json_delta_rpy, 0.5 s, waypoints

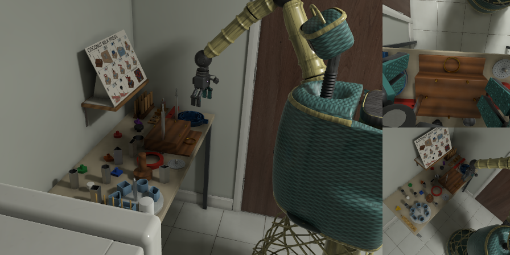R 682 -270 246, 0 0 -100, 0 100 0, 112. Camera -104 1304 1005, 42 -78 -46, -88 -48 2

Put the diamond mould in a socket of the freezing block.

{"arm": {"position": {"x": 3.6, "y": 9.6, "z": 0.5}, "rotation": {"roll": 0.1, "pitch": 0.0, "yaw": 0.6}}}
